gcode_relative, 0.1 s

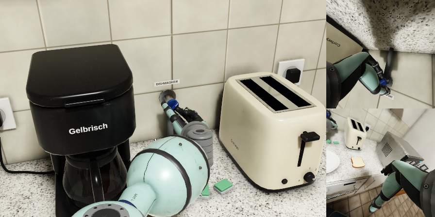R 380 55 1165, 0 0 -100, 100 0 0, 96, tips 15 -12 123, 21 106 124, 4 106 125, -13 107 122. L 753 649 1014, 51 82 24, -70 24 68, 22, tips 17 -6 125, 20 -43 117, 5 -44 116, -9 -31 78. Camera 73 291 1445, 76 44 -48, 49 -87 -2

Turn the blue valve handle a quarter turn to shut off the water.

T2 G91 G1 X0.0 Y0.0 Z0.0 A0.0 B0.0 C0.0 S2.7
T2 M100 (thumb) -1.0 -9.0 0.0
